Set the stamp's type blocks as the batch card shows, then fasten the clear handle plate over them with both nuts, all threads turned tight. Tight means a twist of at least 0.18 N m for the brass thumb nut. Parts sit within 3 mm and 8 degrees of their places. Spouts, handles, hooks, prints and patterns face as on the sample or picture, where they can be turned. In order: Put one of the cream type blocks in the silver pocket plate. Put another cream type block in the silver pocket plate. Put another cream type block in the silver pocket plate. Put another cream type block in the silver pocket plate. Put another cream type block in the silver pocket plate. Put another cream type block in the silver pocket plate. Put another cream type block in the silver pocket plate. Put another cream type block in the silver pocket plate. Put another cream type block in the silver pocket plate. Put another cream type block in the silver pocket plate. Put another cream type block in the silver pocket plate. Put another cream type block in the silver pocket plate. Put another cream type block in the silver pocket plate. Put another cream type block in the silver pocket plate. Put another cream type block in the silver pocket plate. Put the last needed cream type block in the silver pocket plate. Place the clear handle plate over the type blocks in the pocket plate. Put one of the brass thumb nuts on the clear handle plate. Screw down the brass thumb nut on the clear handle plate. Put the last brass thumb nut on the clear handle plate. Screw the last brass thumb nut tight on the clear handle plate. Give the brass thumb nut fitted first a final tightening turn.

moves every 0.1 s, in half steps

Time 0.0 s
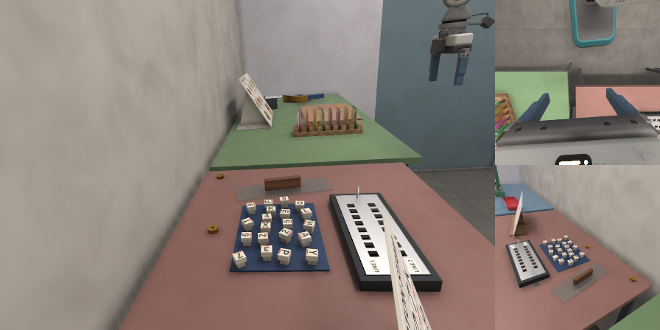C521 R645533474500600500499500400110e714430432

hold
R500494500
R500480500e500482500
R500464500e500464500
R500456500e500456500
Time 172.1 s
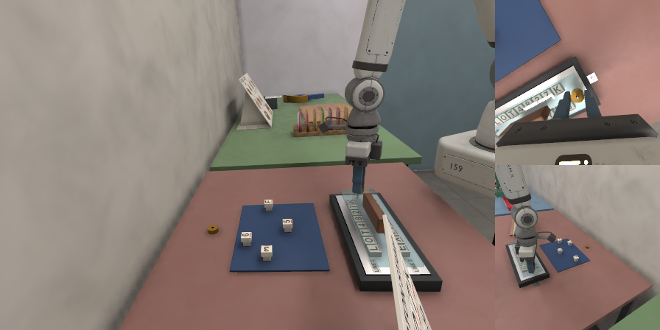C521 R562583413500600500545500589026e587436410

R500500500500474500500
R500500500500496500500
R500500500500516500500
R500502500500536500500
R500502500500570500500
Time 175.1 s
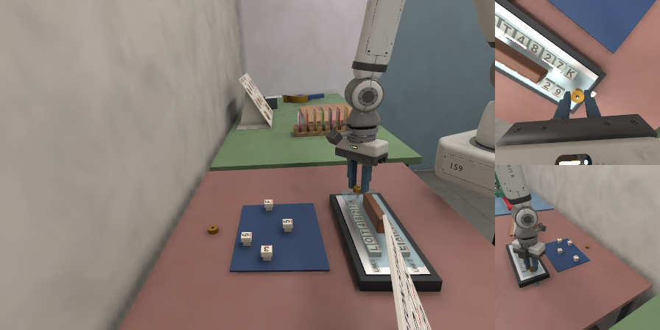C521 R562584413500600500443500582025e587436410

R500500500500584500508
R500500500500554500500
R500500500500526500500
hold
hold
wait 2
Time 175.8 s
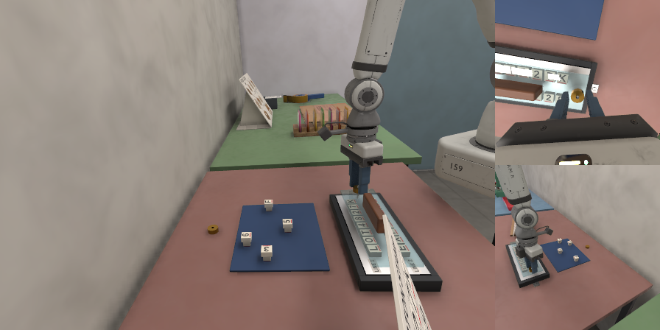C521 R562584413500600500484500599033e587436410

R500498500500484500500
R500498500500462500500
R500500500500434502500
R500500500500410500500
R502500500500398500500
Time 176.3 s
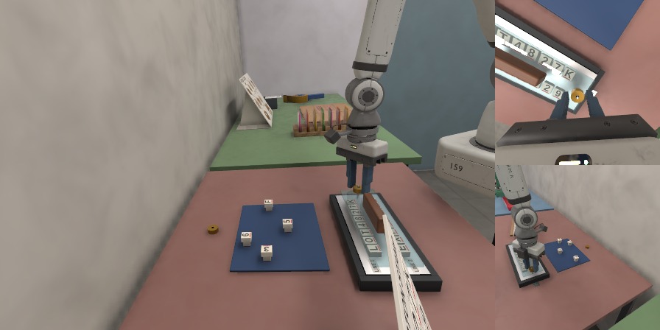C521 R562584413500600500442500582033e587436410

R500500500500396500500
R500500500500396500500
R500500500500394500500
R500500500500394500500
R500500500500396500500
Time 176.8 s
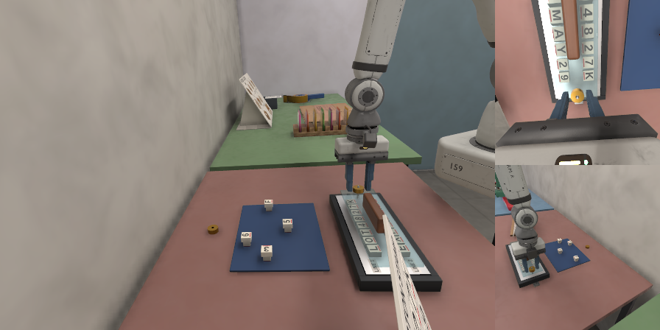C521 R562584413500600500400500498033e587436410

R500500500500396500500
R500500500500396500500
R500498500500396500500
R500498500500396500500
R500500500500394500500
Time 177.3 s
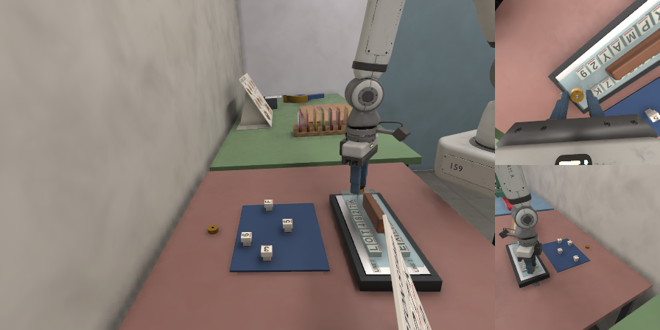C521 R562584413500600500445500417033e587436410

R500500500500394500500
R500500500500396500500
R502500500500396500500
R502500500500396500500
R500500500500396500500
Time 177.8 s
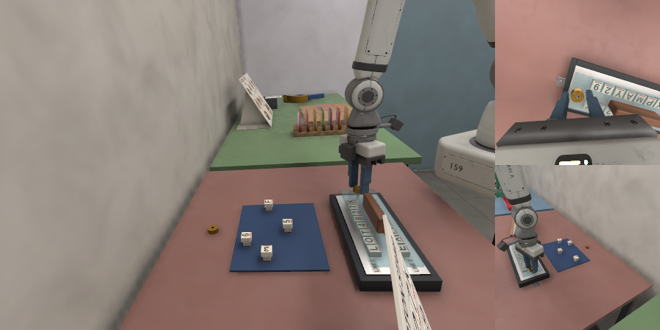C521 R562584413500600500538500407033e587436410

R500500500500396500500
R500500500500394500500
R500498500500394502500
R500498500500396502500
R500500500502396500500
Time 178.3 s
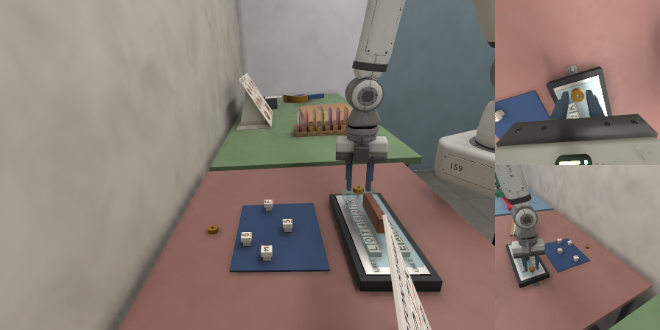C521 R562584413500600499598500479033e587436410

R500500500502396500500
R500500500500396500500
R500500502500396500500
R500500500500396500500
R500500500500400500467
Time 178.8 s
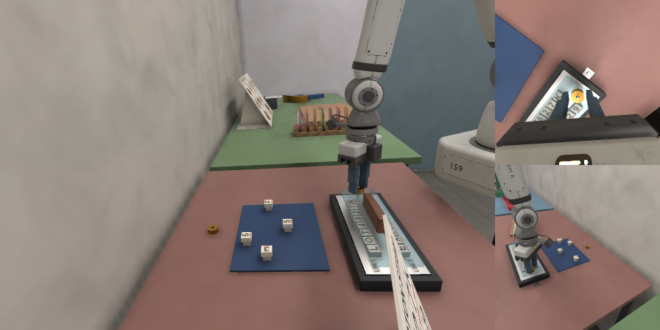C521 R562584413500600500573500569033e587436410

R500500500500422500500
R500500500500448500500
R500500500500474500500
R500500500500494500500
R500500500500516500500
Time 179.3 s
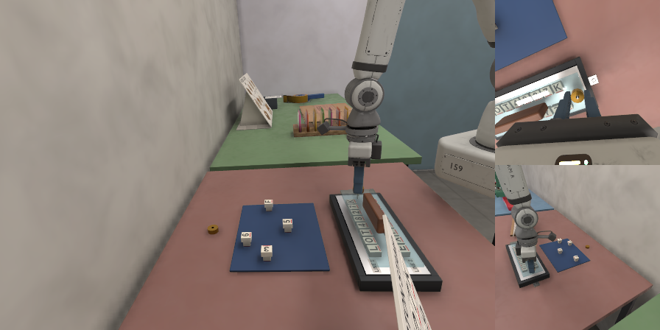C521 R562584413500600500538500593025e587436410

R500500500500538500500
R500500500500570500500
R500500500500596500500
R500500500500610500500
R500500500500612500500
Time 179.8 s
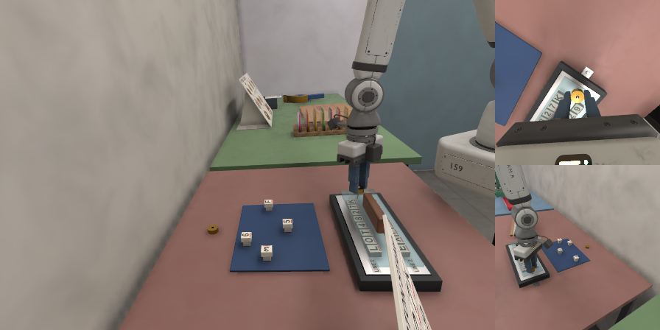C521 R562584413500600500588500547025e587436410

R500500500500612500500
R500500500500612500500
R500500500500612500500
R500500500500614500500
R500500500500614500500
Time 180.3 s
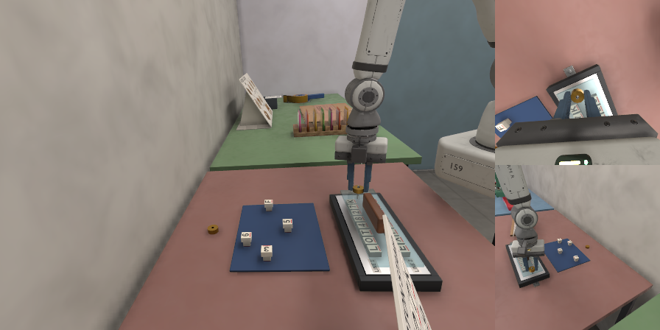C521 R562584413500600500585500448025e587436410

R500500500500612500500
R500500500500612500500
R500500500500612500500
R500500500500612500500
R500500500500612500500
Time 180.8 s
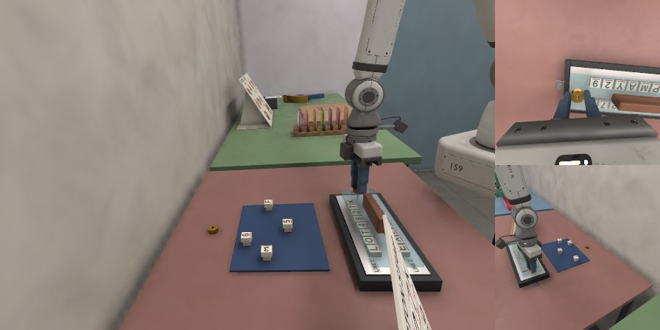C521 R562584413500600500498500400025e587436410

R500500500500614500500
R500500500500614500500
R500500500500612500500
R500500500500612500500
R500500502500612500500
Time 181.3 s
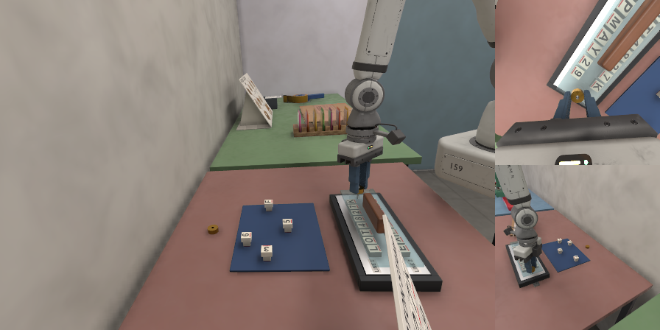C521 R562584413500600500412500452025e587436410

R500500502500612500500
R500500500500612500500
R500500500500614500500
R500500500500614500500
R500500500500612500500
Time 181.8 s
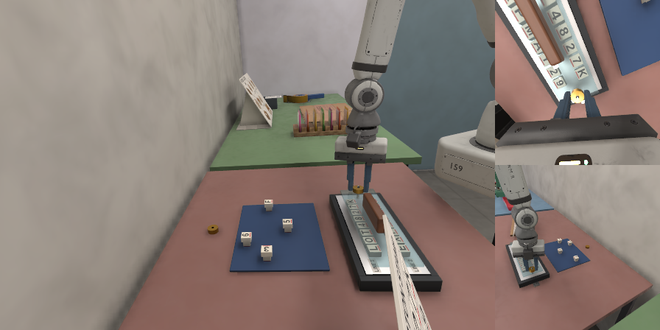C521 R562584413500600500414500552025e587436410

R500500500500612500500
R500498500500608500510
R500498500500582500508
R502498500500552500500
R502500500500526500500
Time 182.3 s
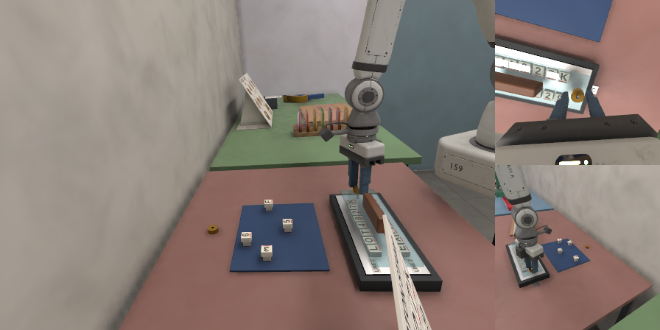C521 R562584413500600500476500597034e587436410

R500500500
hold
R500500500500500500500
R500500500
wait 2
R500500500500484500500
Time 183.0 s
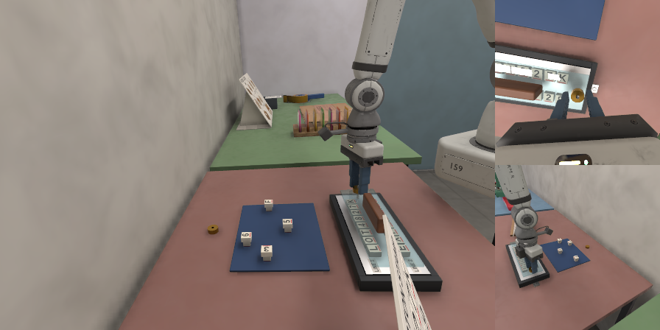C521 R562584413500600500484500599033e587436410

R500500500500462500500
R500500500500430500500
R500500500500404500500
R500500500500390500500
R500498500500388500500
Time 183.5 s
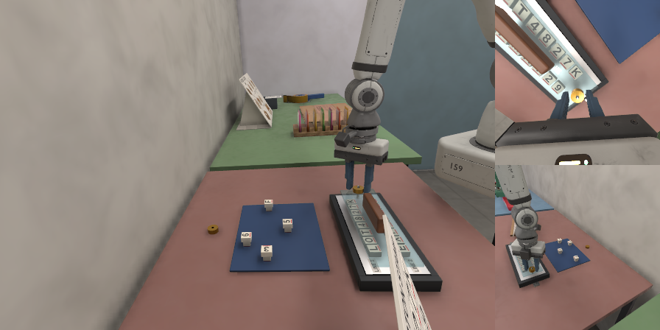C521 R562584413500600500418500557033e587436410

R500498500500388500500
R500500500500388500500
R500500500500388500500
R500500500500388500500
R502500500500386500500
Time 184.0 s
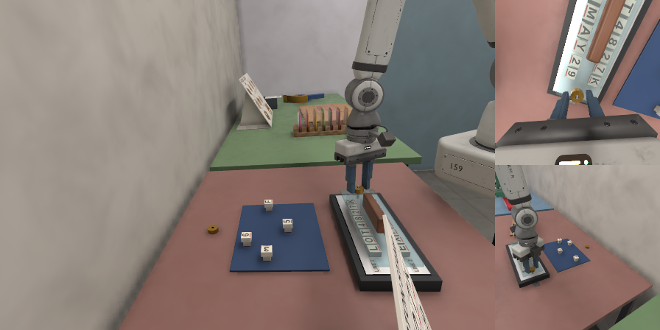C521 R562584413500600500409500458033e587436410

R502500500500386500500
R500500500500388500500
R500500500500388500500
R500500500500388500500
R500500500500388500500
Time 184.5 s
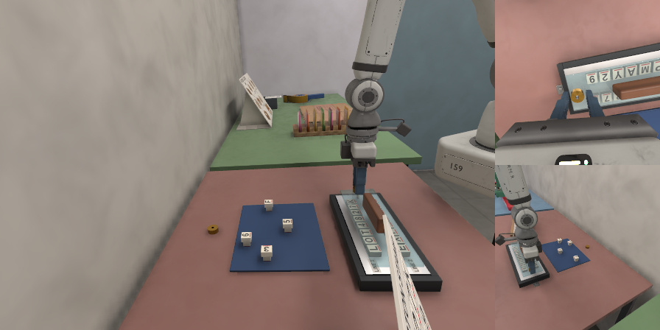C521 R562584413500600500490500400033e587436410

R500498500500388500500
R500498500500388500500
R500500500500386500500
R500500500500386500500
R500500500500388500500
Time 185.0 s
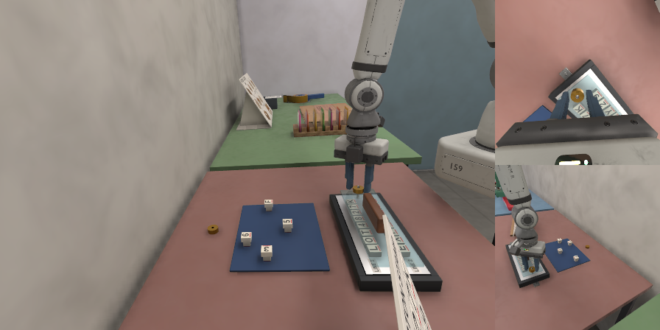C521 R562584413500600500581499442033e587436410

R500500500501388502500
R500500500500388502500
R500500500500388500500
R500500502500388500500
R500500500502388500500
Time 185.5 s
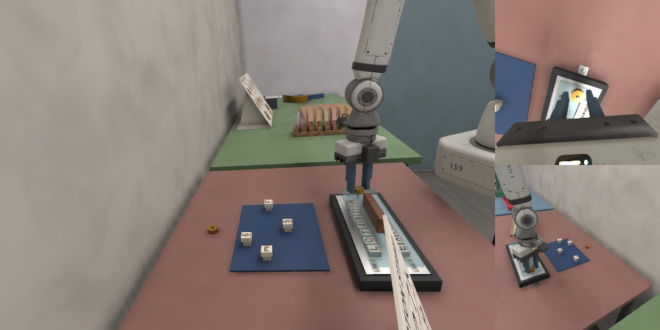C521 R562584413500600499595500531033e587436410

R500498500502388500500
R500498500500392500467
R500500500500416500500
R502500500500446500500
R502500499500474500500
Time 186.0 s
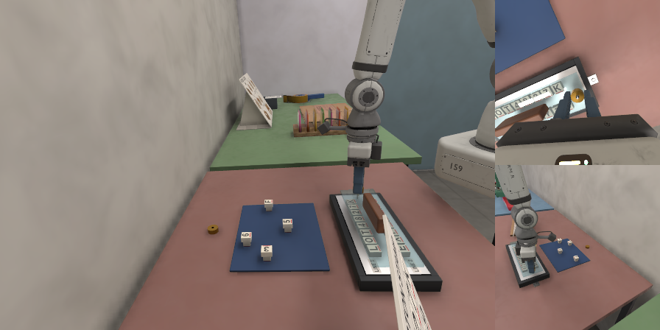C521 R562584413500600500539500592025e587436410

R500500500500496500500
R500500500500516500500
R500500500500536500500
R500502500500570500500
R500502500500598500500
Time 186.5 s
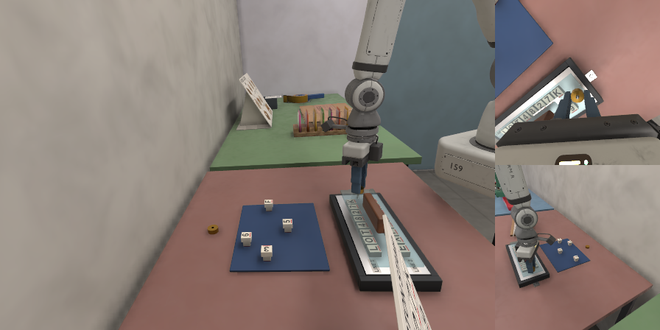C521 R562584413500600500570500572024e587436410

R500500500498610500500
R500500500498612500500
R500500500500612500500
R500500500500612500500
R500500500500612500500
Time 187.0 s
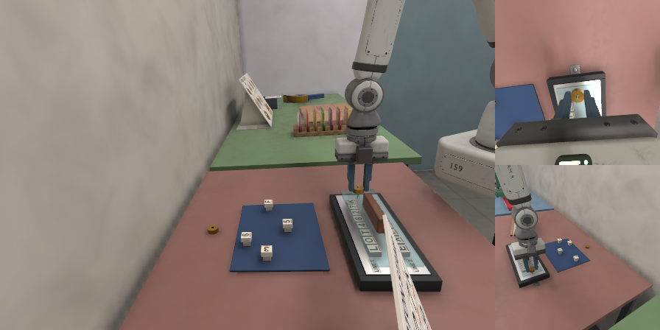C521 R562584413500600500597500477024e587436410

R500500500500614500500
R500500500500614500500
R500500500500612500500
R500500500500612500500
R500500500500612500500
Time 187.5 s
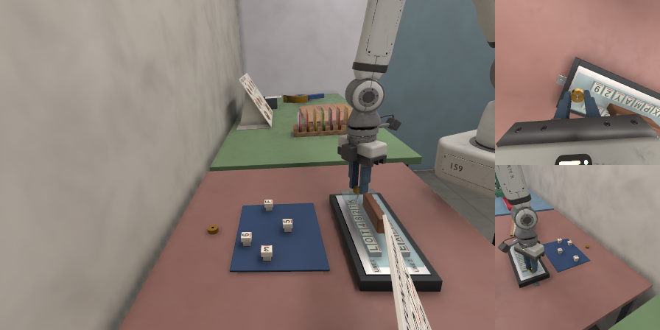C521 R562584413500600500528500404024e587436410

R500500500500612500500
R500500500500612500500
R500500500500614500500
R500500500500614500500
R500500500500612500500
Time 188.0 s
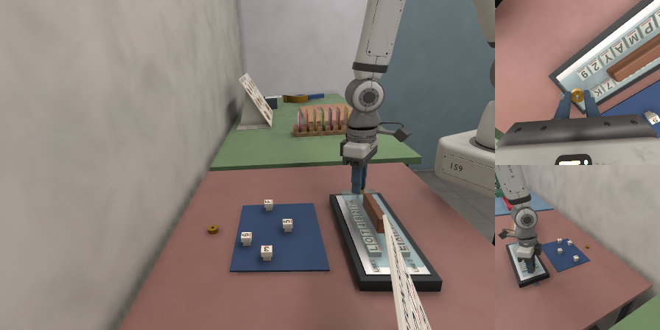C521 R562584413500600500439500421024e587436410

R500500500500612500500
R500500500500612500500
R500500500500612500500
R500500500500612500500
R500500500500614500500
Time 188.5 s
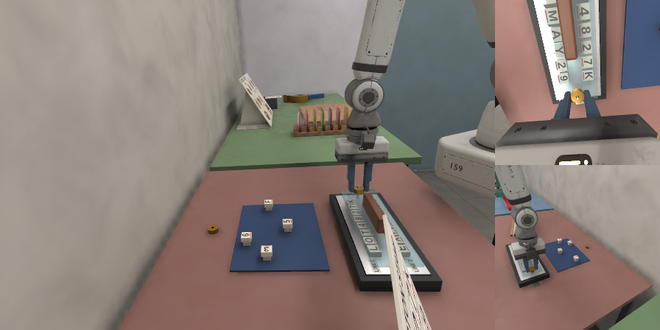C521 R562584413500600500403500523024e587436410

R500500500500614502500
R500500500500612502500
R500500500500612500500
R500500500500608500510
R500500500500582500509
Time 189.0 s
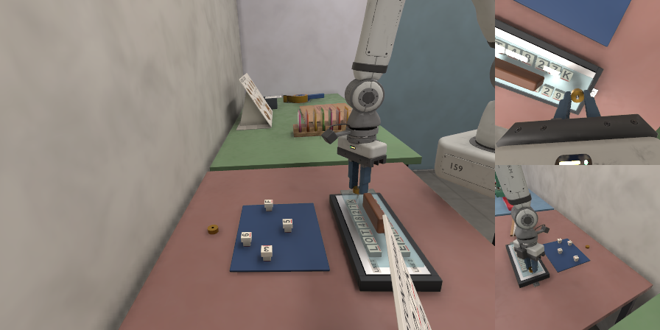C521 R562584413500600500460500592024e587436410

R500500500500554500500
R500500500500526500500
hold
hold
R500498500500500500500
hold
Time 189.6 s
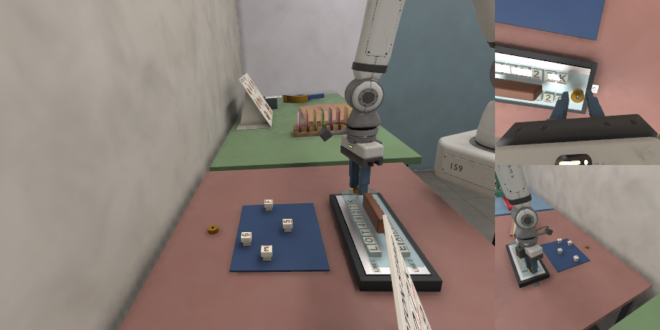C521 R562584413500600500484500599033e587436410

hold
hold
R500500500500484500500
R500500500500462500500
R500500500500434500500
R500500500500410500500
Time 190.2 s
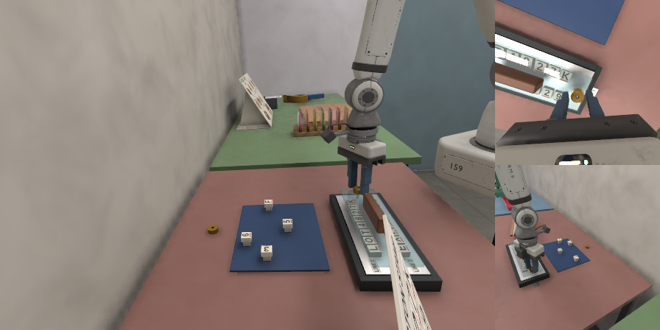C521 R562584413500600500458500591033e587436410

R502500500500398500500
R502500500500396500500
R500500500500396500500
R500500500500394500500
R500500500500394500500
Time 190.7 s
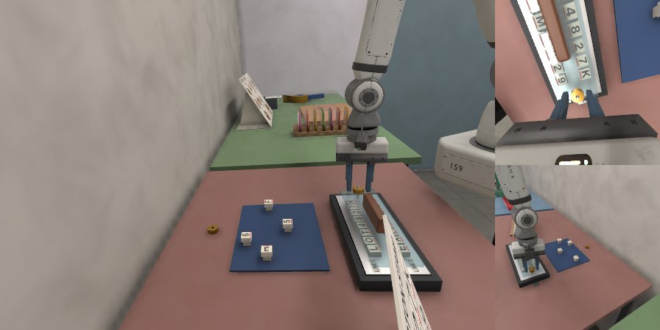C521 R562584413500600500401500517033e587436410

R500500500500396500500
R500500500500396500500
R500500500500396500500
R500498500500396500500
R500498500500396500500
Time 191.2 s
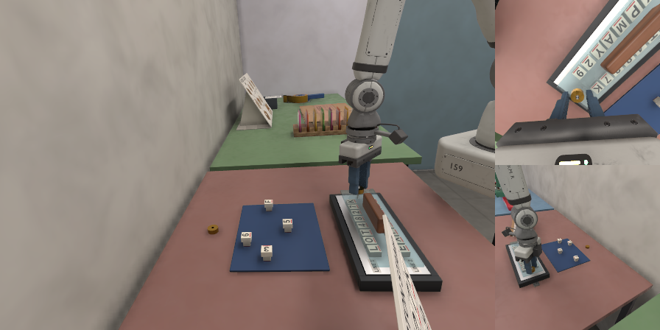C521 R562584413500600500430500428033e587436410

R500500500500394500500
R500500500500394500500
R500500500500396500500
R500500500500396500500
R500500500500396500500
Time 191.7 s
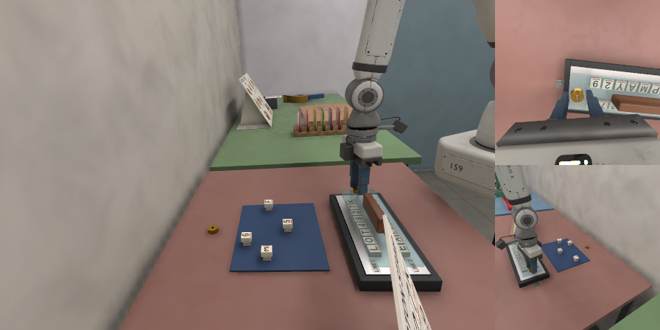C521 R562584413500600500520500402033e587436410

R500500500500396500500
R500500500502396500500
R500500500502394500500
R502498500500394500500
R502498500500396500500
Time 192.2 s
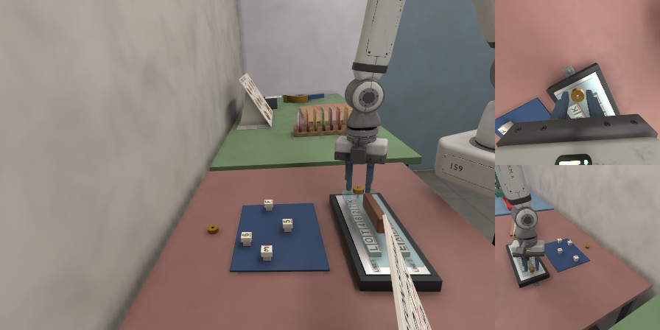C521 R562584413500600500592500462033e587436410

R500500500500396500500
R498500500500396500500
R500500500500396500500
R502500500500396500500
R500500500500396500500
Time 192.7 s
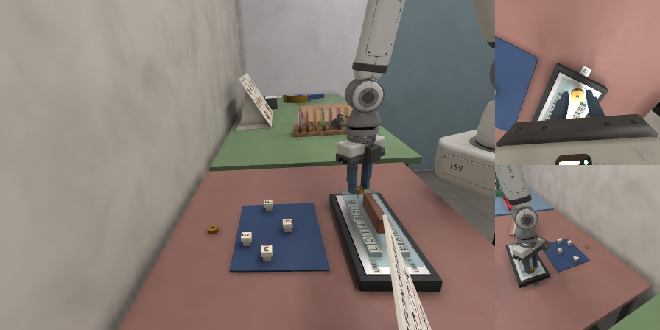C521 R562584413500600500584500554033e587436410

R500500500500400500467
R500500500500422500500
R500500500500448500500
R500500500500474500500
R500500500500494500500
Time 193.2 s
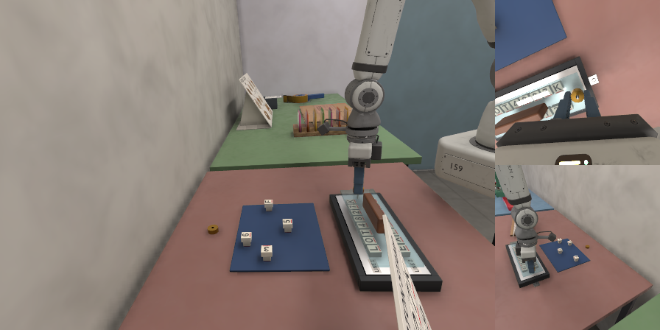C521 R562584413500600500537500593024e587436410

R500500500500516500500
R500500500500538500500
R500500500500570500500
R500500500500596500500
R500500500500608500500
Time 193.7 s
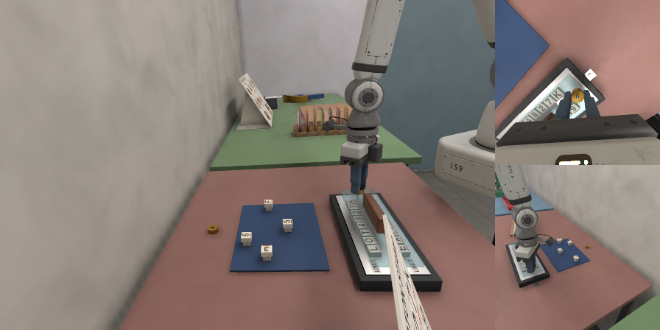C521 R562584413500600500576500565024e586436410

R500500500500612500500
R500500500500614500500
R500500500500614500500
R500500500500612500500
R500500500500612500500
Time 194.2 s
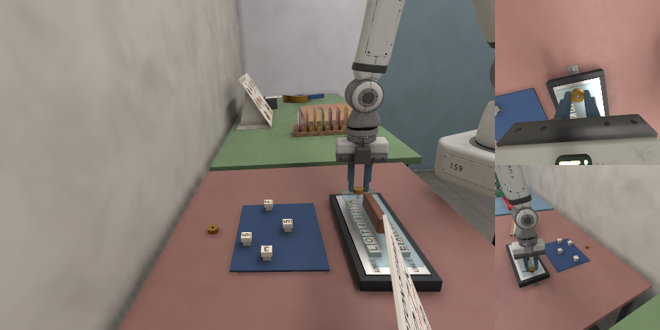C521 R562584413500600500594500467024e586436410

R500500500500612500500
R500500500500612500500
R500500500500612500500
R500500500500612500500
R500500500500614500500
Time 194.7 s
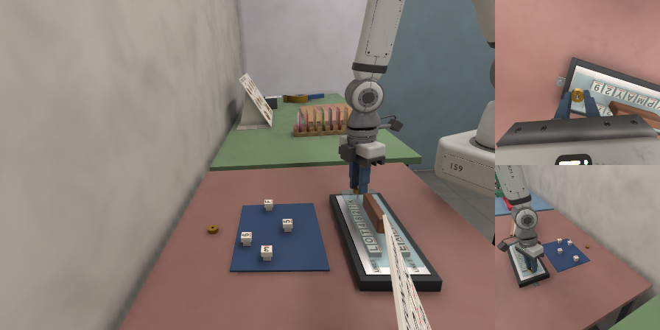C521 R562584413500600500520500402024e586436410

R500500500500614500500
R500500500500612500500
R500500500500612500500
R500500500500612500500
R500500500500612500500
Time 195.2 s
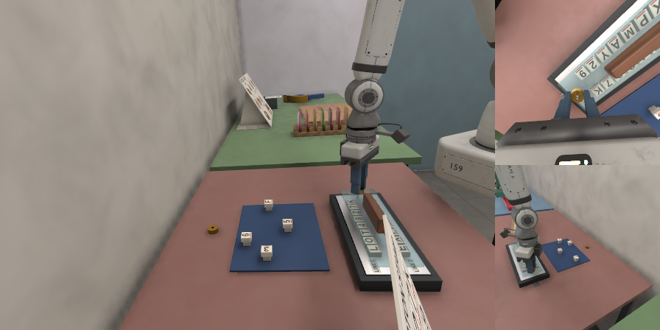C521 R562584413500600500425500434024e586436410

R500500500500612500500
R500500500500614500500
R500500500500614500500
R500500500500612500500
R500500500500612500500
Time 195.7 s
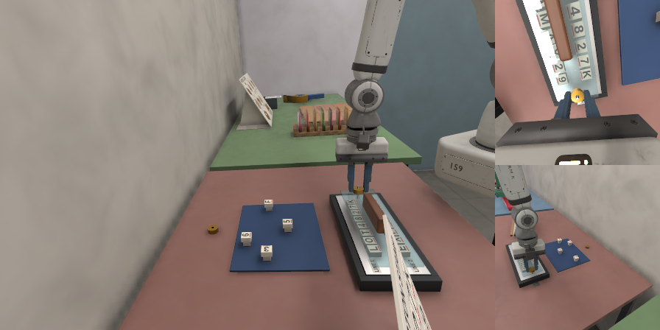C521 R562584413500600500405500532024e586436410

R500500500500612500500
R500500500500612500500
R500500500500608500514
R500500500500584500500
R500500500500554500500
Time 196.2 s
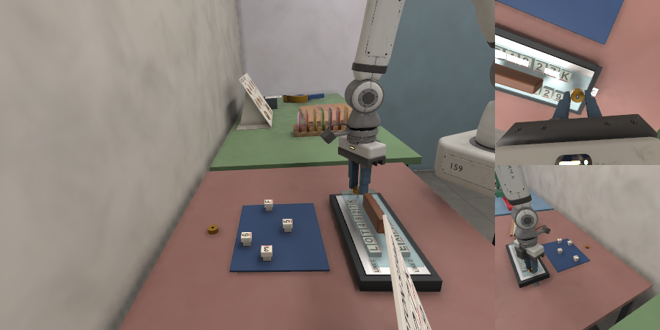C521 R562584413500600500472500596032e586437410

R500498500500526500500
hold
hold
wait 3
R500498500
R500492500
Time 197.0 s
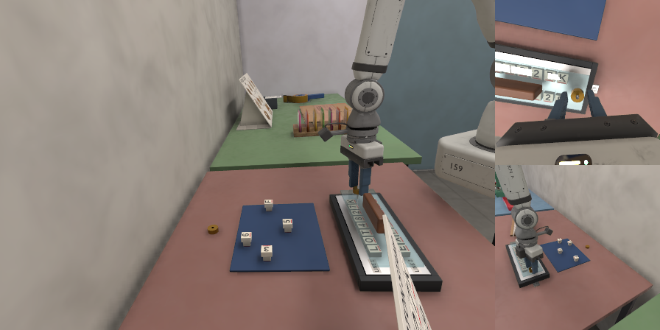C521 R562584413500600500483500598038e587436410

R500480500
R500466500500498500500
R488456499500484500500
R474452496500466500500
R456462494500444500500
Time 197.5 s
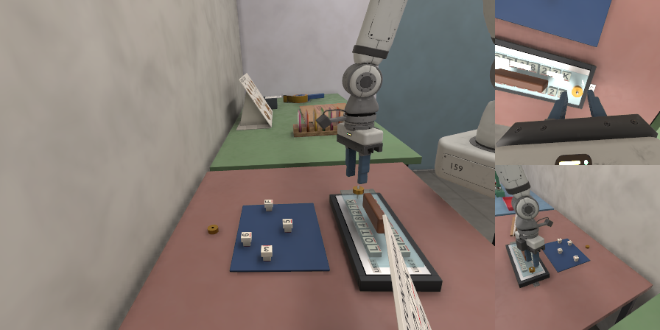C521 R559575412500600500470500596038e595431409

R445476491500428500500
R436490491500418500500
R435498489500414500500
R433500488500412500500
R432500490500412500500
